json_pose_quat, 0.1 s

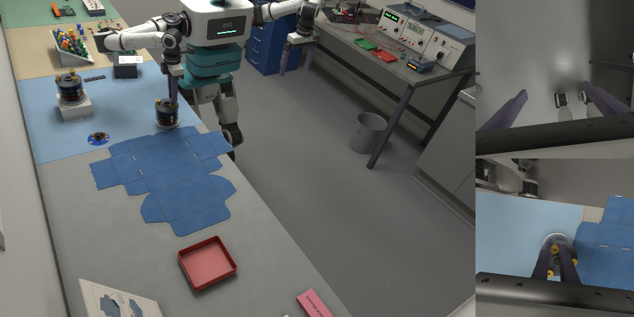R 335 -353 119, 0 0 -100, 100 -3 0, 18. L 491 155 235, 0 0 -100, 0 -100 0, 128. Base. Camera 1495 -835 948, -59 44 -68, 51 85 11
{"right": {"position": [0.335, -0.353, 0.119], "rotation": [0.002, -0.719, -0.695, 0.000], "gripper": 0.018}, "left": {"position": [0.491, 0.155, 0.235], "rotation": [0.000, 1.000, 0.000, 0.000], "gripper": 0.128}, "base": [0.000, 0.000, 0.000]}

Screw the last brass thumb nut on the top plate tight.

{"right": {"position": [0.335, -0.353, 0.120], "rotation": [0.002, -0.830, -0.558, 0.000], "gripper": 0.028}}
